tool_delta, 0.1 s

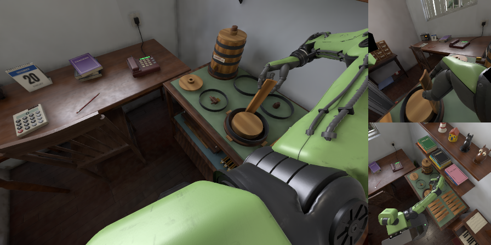R 332 355 397, -34 66 -67, -90 -2 44, 21, tips 15 22 125, 15 70 126, 6 45 62, -10 43 56. Base. Camera 1333, 0 84 54, 100 0 0

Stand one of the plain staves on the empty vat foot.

R500500500500500500502t500497500i500503500m500500500r500500500 B500500500
